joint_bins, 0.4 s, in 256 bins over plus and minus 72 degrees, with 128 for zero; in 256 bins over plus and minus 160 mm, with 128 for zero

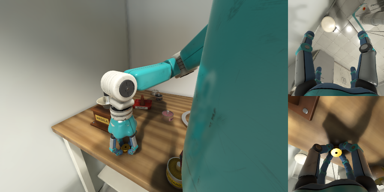R joints 39 59 -65 130 58 -86 -96, 297 -247 876, 1 -1 -100, -99 15 -1, 26, tips 0 -18 124, 19 0 123, 0 21 123, -20 0 124. L joints 27 110 -12 111 -66 96 -66, 324 483 1190, 0 0 -100, 0 -100 0, 126, tips 0 73 123, 73 0 123, 0 -73 123, -73 0 123. Torso joints 526. Base. Head -59 22. Camera 123 -80 1157, 47 -79 -38, -86 -51 0

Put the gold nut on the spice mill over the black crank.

128 128 128 128 128 128 128 15 128 138 123 114 128 119 128 113 120 143 128 120 128 128 128 128 128 128 128 255 128 128 128 128 128 128 128 128 128 128 128 128 128 128 128 128 128 128
